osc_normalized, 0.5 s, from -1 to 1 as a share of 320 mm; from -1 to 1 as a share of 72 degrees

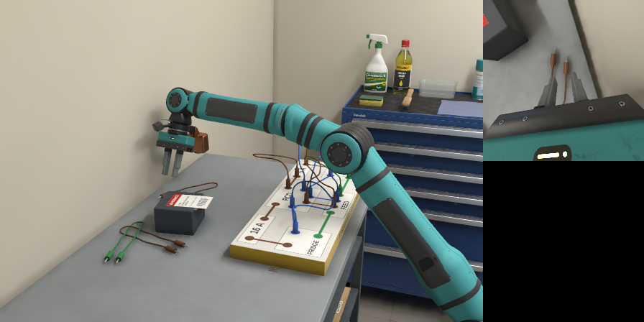R 897 -441 77, 21 34 -92, 86 -51 0, 27. Base. Camera 721 1123 703, -3 -93 -35, -100 4 -1

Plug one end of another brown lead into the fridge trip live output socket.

[0.006, 0.012, -0.042, 0.033, -0.014, 0.001, 0.52, 0.000, 0.000, 0.000]
